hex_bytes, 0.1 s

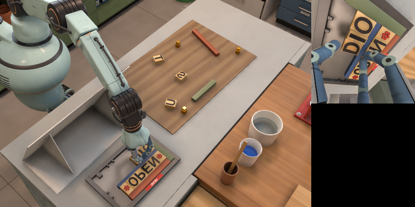R -42 1057 595, 16 98 -16, 70 -22 -68, 35, tips 0 -58 147, 8 4 146, -8 5 147. Base. Camera 1116, 1 79 62, 100 -1 0

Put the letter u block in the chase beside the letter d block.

89B7B47858897CB979BF1800800800800800800800800800800800800
